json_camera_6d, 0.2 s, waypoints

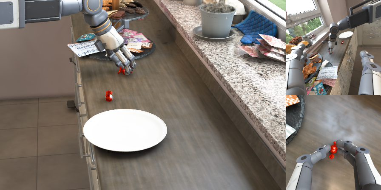R -54 -84 1469, 42 72 55, 63 22 -75, 12, tips 0 -15 145, 12 14 146, -12 15 146. L -325 -378 1524, 64 51 -58, -76 56 -35, 126, tips 0 75 145, 12 -74 147, -12 -74 147. Camera 595, 2 -90 -44
{"right": {"position": [-0.054, -0.084, 1.469], "rotation": [0.660, -0.658, 0.362, 0.626, 0.215, -0.750], "gripper": 0.012, "thumb": [0.000, -0.015, 0.145], "index": [0.012, 0.014, 0.146], "middle": [-0.012, 0.015, 0.146]}, "left": {"position": [-0.325, -0.378, 1.524], "rotation": [-0.145, -0.656, -0.741, -0.755, 0.557, -0.345], "gripper": 0.126, "thumb": [0.000, 0.075, 0.145], "index": [0.012, -0.074, 0.147], "middle": [-0.012, -0.074, 0.147]}}

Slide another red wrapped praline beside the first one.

{"right": {"position": [-0.054, -0.084, 1.469], "rotation": [0.661, -0.658, 0.362, 0.625, 0.216, -0.750], "gripper": 0.000, "thumb": [0.000, -0.010, 0.143], "index": [0.012, 0.010, 0.145], "middle": [-0.012, 0.008, 0.144]}, "left": {"position": [-0.325, -0.378, 1.524], "rotation": [-0.145, -0.655, -0.742, -0.755, 0.558, -0.345], "gripper": 0.126, "thumb": [0.000, 0.075, 0.145], "index": [0.012, -0.074, 0.147], "middle": [-0.012, -0.074, 0.147]}}
